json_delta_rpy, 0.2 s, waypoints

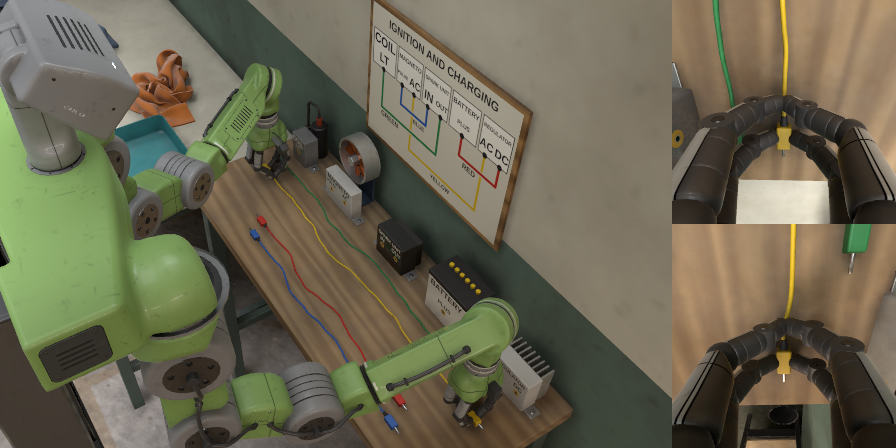R 529 -296 17, 0 0 -100, 100 1 0, 0, tips 19 -2 146, 18 6 147, -18 11 146, -18 -12 146. L 531 467 17, 0 0 -100, -100 0 0, 0, tips 18 4 145, 18 -5 146, -18 -11 146, -18 12 146. Base. Camera -31 -736 1189, 37 59 -72, 85 -53 0

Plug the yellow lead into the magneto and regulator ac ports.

{"right": {"position": {"x": 0.2, "y": 0.2, "z": 17.3}, "rotation": {"roll": -0.1, "pitch": 0.0, "yaw": 5.3}, "thumb": {"thumb_x": -0.2, "thumb_y": 29.8, "thumb_z": -20.9}, "index": {"index_x": 0.0, "index_y": -41.9, "index_z": -33.0}, "middle": {"middle_x": 0.0, "middle_y": -39.0, "middle_z": -26.8}, "ring": {"ring_x": 0.0, "ring_y": 39.0, "ring_z": -26.5}}, "left": {"position": {"x": -0.3, "y": -0.1, "z": 17.1}, "rotation": {"roll": 0.0, "pitch": 0.1, "yaw": -5.1}, "thumb": {"thumb_x": 0.1, "thumb_y": -25.5, "thumb_z": -17.5}, "index": {"index_x": 0.0, "index_y": 36.9, "index_z": -28.1}, "middle": {"middle_x": 0.0, "middle_y": 40.5, "middle_z": -28.1}, "ring": {"ring_x": 0.0, "ring_y": -41.2, "ring_z": -28.5}}, "base": {"forward": 0.3, "left": -0.2, "turn_left": 0.0}}
